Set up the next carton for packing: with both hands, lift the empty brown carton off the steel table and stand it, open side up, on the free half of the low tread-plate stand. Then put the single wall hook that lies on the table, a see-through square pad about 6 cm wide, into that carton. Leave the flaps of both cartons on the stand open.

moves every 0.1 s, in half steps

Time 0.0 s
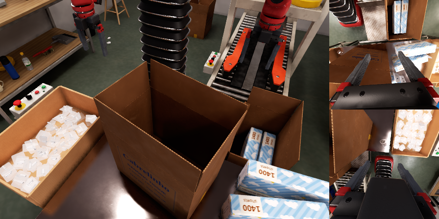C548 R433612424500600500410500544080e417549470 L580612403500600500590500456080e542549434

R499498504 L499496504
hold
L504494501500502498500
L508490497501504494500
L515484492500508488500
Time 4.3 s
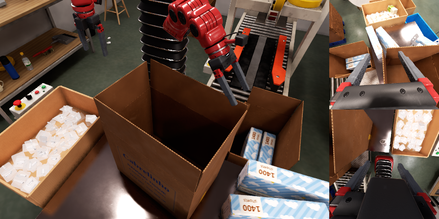C548 R434612424500600500410500544080e417549470 L558612362550573454437494422080e511588434

hold
L499494506
L499494508
hold
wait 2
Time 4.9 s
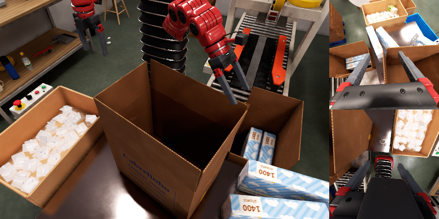C548 R433612424500600500410500544080e417549470 L558611363550573454437494422080e511588434

R511498492493504503497e513508496 L497496504
R525500477487506508491e531518494 Le500500500
R544502458476512513500e555528494 Le500500500
R559502444469514516486e576532495 Le501500496
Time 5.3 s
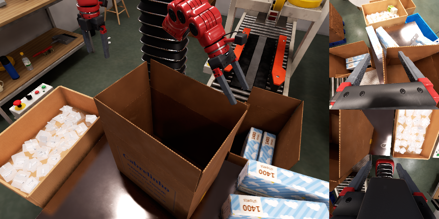C548 R438612419496600493412500547065e421551470 L558611363550573454437494422080e511588434

R570500435463518517500e588532494 Le500502498
R574502432461518519494e602546494 Le501502494
R575500430459518518500e614558496 Le501502494
R575498430459518518495e613558498
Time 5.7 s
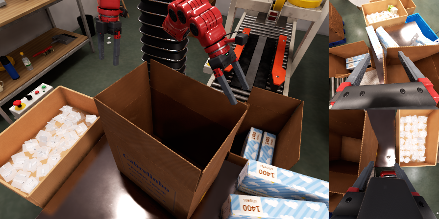C548 R449613408484595474417501556054e436558469 L558611363550573454437494422080e510588434

R570498435460516514500e599544502 Le504498501
R563498440462516513497
R554496451468512512500
R542498464475510508500e555512500 Le502498502
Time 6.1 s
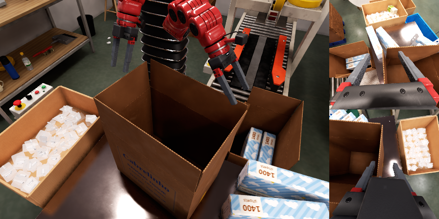C548 R460613398475587458422507562051e451563469 L558611363550573454437494422080e511588434

R525496477483506506500e536512499 Le504498499
R512498490490502503500
hold
hold
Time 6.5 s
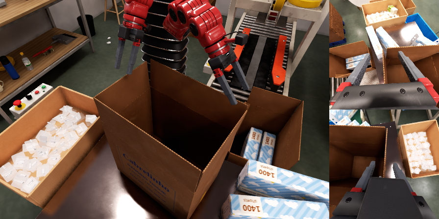C548 R462613396473584454423509563051e455565469 L558611363550573454437494422080e511587434

hold
hold
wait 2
R499496506
R497496508
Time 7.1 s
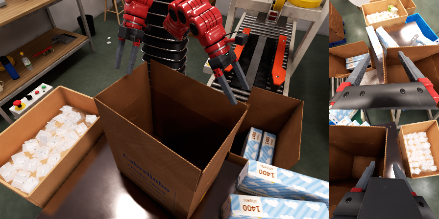C548 R462613396473584454422509562051e455565469 L558611363550573454437494422080e511587434

hold
hold
R499496504
hold
hold
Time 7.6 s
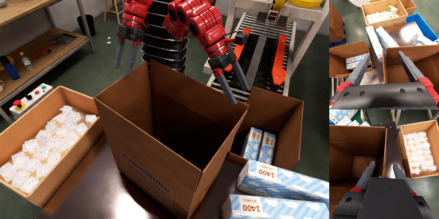C548 R462613396473584454423509563051e455565469 L558611363550573454437494422080e511587434

R499516504500500500503 L499514504500500500469e497516493
R498536502e506536499 L500534502e493534493
R498560502e516564502 L500556502e492546503
R498570502e523582505 L500568500e493552505
